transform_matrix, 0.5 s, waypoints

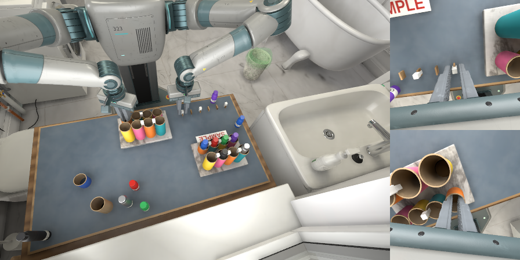R 429 -116 64, 0 0 -100, -55 -84 0, 12. L 439 134 45, 0 0 -100, -5 -100 0, 20. Base. Camera 901 -46 778, -42 24 -88, 32 94 11
right matrix: 0.835 -0.550 -0.003 0.429 -0.550 -0.835 0.004 -0.116 -0.004 -0.002 -1.000 0.064; gripper: 0.012
left matrix: 0.999 -0.049 0.001 0.439 -0.049 -0.999 0.002 0.134 0.001 -0.002 -1.000 0.045; gripper: 0.020
base: 0.000 0.000 0.000

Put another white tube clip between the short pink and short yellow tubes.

right matrix: 0.835 -0.550 -0.005 0.429 -0.550 -0.835 0.004 -0.117 -0.006 -0.001 -1.000 0.061; gripper: 0.000
left matrix: 0.999 -0.049 0.001 0.440 -0.049 -0.999 0.002 0.134 0.001 -0.002 -1.000 0.046; gripper: 0.000
